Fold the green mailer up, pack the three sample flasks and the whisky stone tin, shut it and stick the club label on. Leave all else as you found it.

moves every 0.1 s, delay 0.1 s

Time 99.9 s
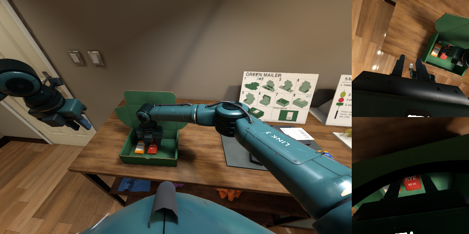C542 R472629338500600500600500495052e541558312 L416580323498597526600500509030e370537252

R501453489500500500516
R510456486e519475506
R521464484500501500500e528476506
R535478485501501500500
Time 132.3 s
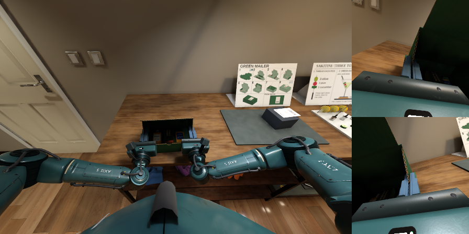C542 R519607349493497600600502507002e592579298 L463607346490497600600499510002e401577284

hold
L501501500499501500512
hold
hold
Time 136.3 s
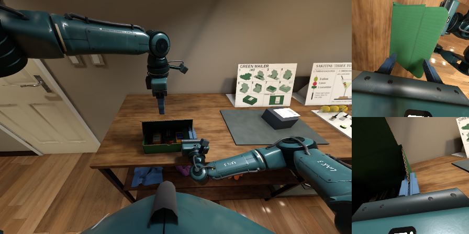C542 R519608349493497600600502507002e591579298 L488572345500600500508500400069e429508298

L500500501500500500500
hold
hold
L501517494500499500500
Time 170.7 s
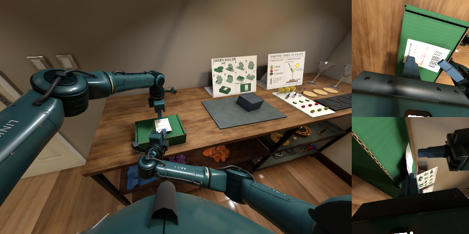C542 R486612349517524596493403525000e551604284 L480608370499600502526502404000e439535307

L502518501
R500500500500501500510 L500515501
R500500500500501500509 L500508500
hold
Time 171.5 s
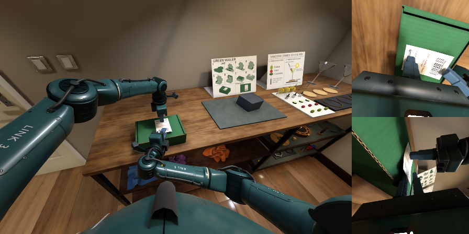C542 R487611348517524596493403525018e551604285 L481614370499600502526503404000e442540308

R521486493498494501500e531499503 L500496500
R535487510497492502500e549493508 L501488499500500500540
R542487519496490503500 L502487495501500500540
R542486519496490503500 L503494489502500501540e491486499
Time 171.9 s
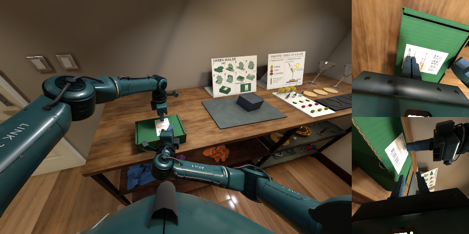C542 R498605346507528596493404528030e564603285 L481611369500600503526503404006e442538307

R542486518497490503500 L502499486502500501540e490486498
R542486518497490503500 L503500486501500500540e492487498
R542486519497490502500 L503500487501500500540e492490498
R541486519496490502500 L504500486502500500540
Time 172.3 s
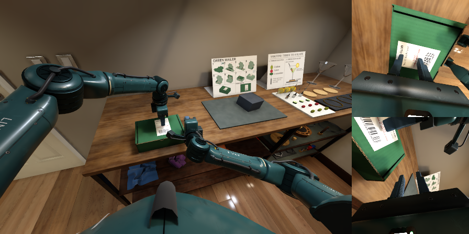C542 R516599355490533594492406532030e590595285 L482611364499600505526505404042e438532307

R541487518496490503500 L504500486502500501540
R538487516497490503500 L503500486502500501540
R524492510 L504500487501500500540
R508497504499498500500 L504501486501500500535
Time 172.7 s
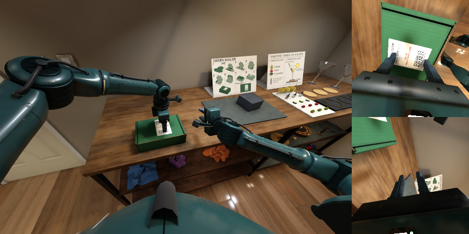C542 R533594362476537590490407536030e611581280 L484611358497600509526509404078e434529306

L503500486502500500500
R500500500500500500500 L502501487
L502508492
L501515498500500501500
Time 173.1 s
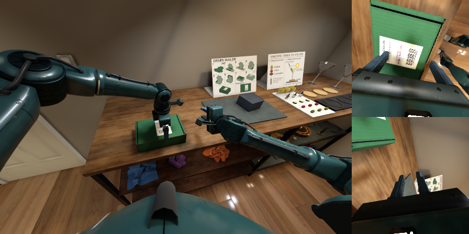C542 R534594363475538589490407536030e614578279 L486611352498599511526511404108e433526305

L500516501
L500512501500500500486
L500506499501500500500e502499500
R500501500 L501505495501500500474
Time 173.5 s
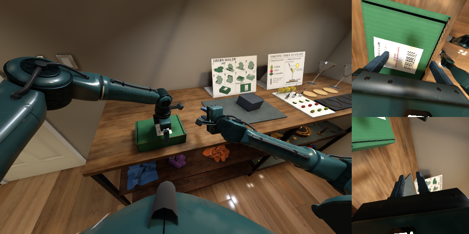C542 R534593363475537589490407536030e614579279 L486616353497599512527512404104e434529306

L502505492501500500500
L502505492501500500477
L501505492501501501500
L501505491502501501480
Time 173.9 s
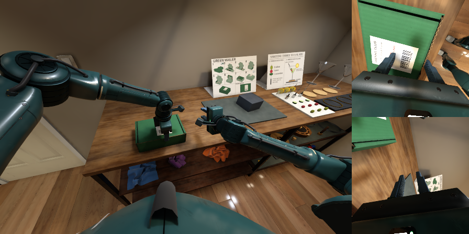C542 R534594363475537589490407536030e614579279 L486617350496599516526516405072e434527306

L501505491502500501500
L501505492503500501482e499501500
L501505491504500501500e499501500
L502505491506500502483e500501500
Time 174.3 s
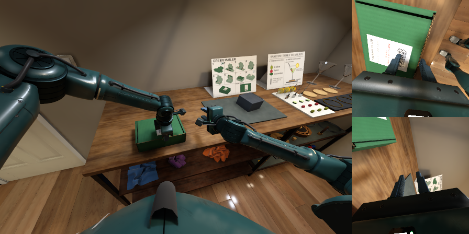C542 R534594363475538589490407536030e614579279 L487617347494597523526524406046e434524305

L502505491508500503500e501503501
L502505491509500502500e500504501
L502505493505500501500e500505501
L501503495500500500503
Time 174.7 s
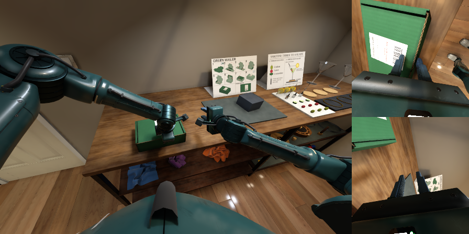C542 R534594362475538589490407536030e614578279 L488617344490593537525538411034e435524305

L501497496496500499500
L499488497494500499500
L491473499494500499500
L482464501496500499500
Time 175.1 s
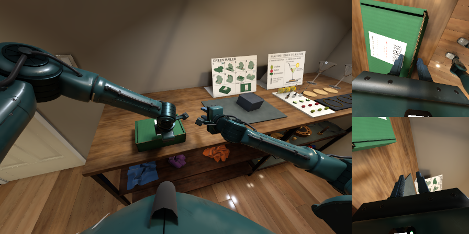C542 R534594362475538589490407536030e614578279 L487613343491594532525533409036e433523305

L467469503496500499500e466481486
L456478504494500499500
L451482505494500498500
L451482505494500498500
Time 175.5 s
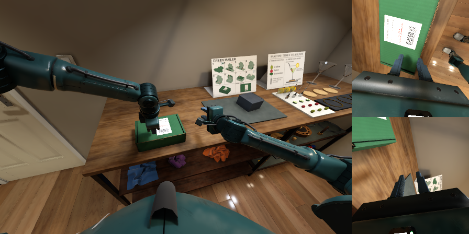C542 R534594362475538589490407536030e614578279 L472601344493597525526526407036e419516299

L451482504494500499500e465497480
L455483504495500499500e471497481
L472490502497500500500
L490497501
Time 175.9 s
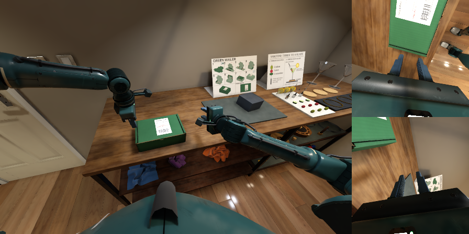C542 R534594362475538589490407536030e614579279 L452593346496598518526518405036e402515290

hold
hold
hold
hold
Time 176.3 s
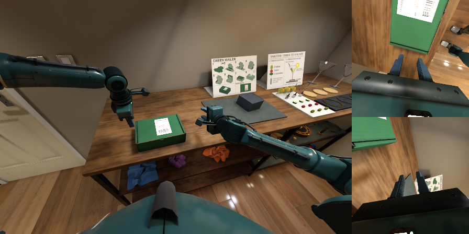C542 R534594362475538589490407536030e614579279 L451593346495598517526518405036e401515289

hold
R499500500
hold
hold
hold
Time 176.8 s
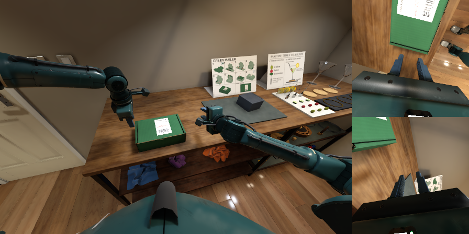C542 R533594362475538589490407536030e614579279 L451593346495598517526518405036e401515289

hold
hold
hold
hold
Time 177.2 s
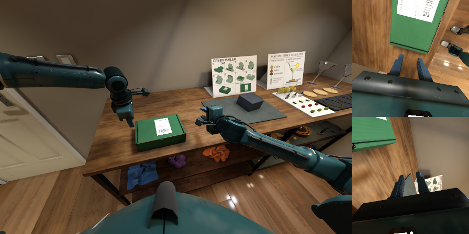C542 R533594362475538589490407536030e613579279 L451593346495598517526518405036e401515289

hold
hold
hold
hold
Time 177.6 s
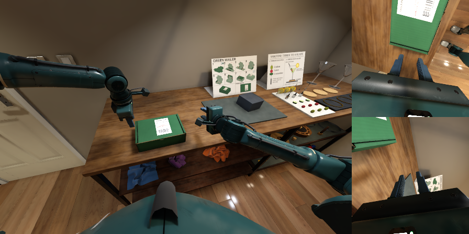C542 R533594362475538589490407536030e613579279 L451593346495598517526518405036e401515289

done
